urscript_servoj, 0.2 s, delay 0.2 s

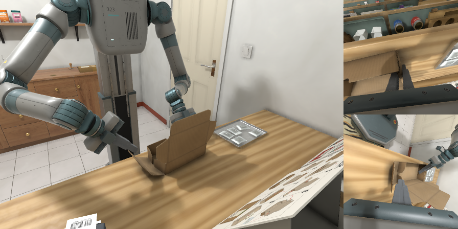R joints 36 42 -48 90 92 -71 24, 558 -171 139, -5 67 -74, -3 74 67, 0. L joints 5 22 -42 110 -14 -73 48, 534 157 32, 68 7 -73, -1 100 8, 11. Torso joints 904. Base. Camera 1107 -373 567, -74 50 -45, 55 83 2
servoj([0.6334, 0.7298, -0.8315, 1.5688, 1.6016, -1.2397, 0.4229]) # right
rq_move(255) # right
servoj([0.0864, 0.3783, -0.7369, 1.9256, -0.2461, -1.2677, 0.8371]) # left
rq_move(233) # left
set_torso([0.904])
set_base([0.000, 0.000, 0.0000])

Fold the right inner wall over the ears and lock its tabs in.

servoj([0.5540, 0.6633, -0.8196, 1.3569, 1.6387, -1.1825, 0.1835]) # right
servoj([0.0871, 0.3763, -0.7388, 1.9224, -0.2508, -1.2696, 0.8364]) # left
rq_move(234) # left
set_base([0.000, 0.000, -0.0003])
